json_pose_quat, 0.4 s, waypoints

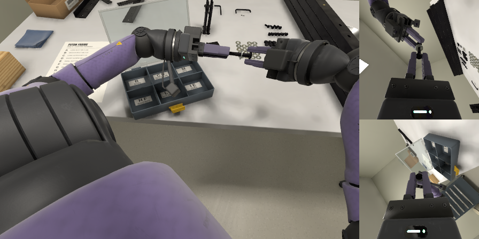R 427 192 166, 6 90 -43, -44 -36 -82, 14. L 390 243 164, 63 -77 -1, 49 41 -77, 12. Camera 109 56 404, 34 41 -85, 76 -65 0
{"right": {"position": [0.427, 0.192, 0.166], "rotation": [0.525, -0.819, 0.209, 0.095], "gripper": 0.014}, "left": {"position": [0.390, 0.243, 0.164], "rotation": [0.446, 0.000, 0.710, -0.545], "gripper": 0.012}}

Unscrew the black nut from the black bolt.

{"right": {"position": [0.427, 0.194, 0.165], "rotation": [0.524, -0.820, 0.209, 0.097], "gripper": 0.000}, "left": {"position": [0.390, 0.243, 0.163], "rotation": [0.461, 0.020, 0.710, -0.532], "gripper": 0.027}}
